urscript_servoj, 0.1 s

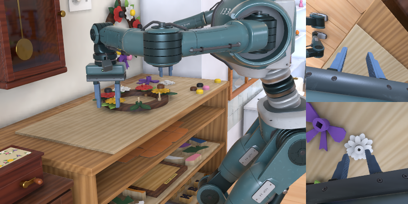R joints 56 91 -72 82 -87 74 -124, 347 -606 58, 0 0 -100, -91 -42 0, 38. L joints 91 42 -90 98 -89 90 -32, 477 181 146, 0 0 -100, 100 2 0, 46. Torso joints 333. Base. Camera 235 1350 492, 9 -96 -28, -100 -8 -4
servoj([0.9855, 1.5883, -1.2615, 1.4303, -1.5229, 1.2976, -2.1645]) # right
rq_move(167) # right
servoj([1.5799, 0.7301, -1.5662, 1.7159, -1.5609, 1.5769, -0.5658]) # left
rq_move(149) # left
set_torso([0.333])
set_base([0.000, 0.000, 0.0000])

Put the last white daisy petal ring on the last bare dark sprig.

servoj([0.9762, 1.5934, -1.2694, 1.4205, -1.5175, 1.2824, -2.1790]) # right
set_base([0.000, 0.000, -0.0001])
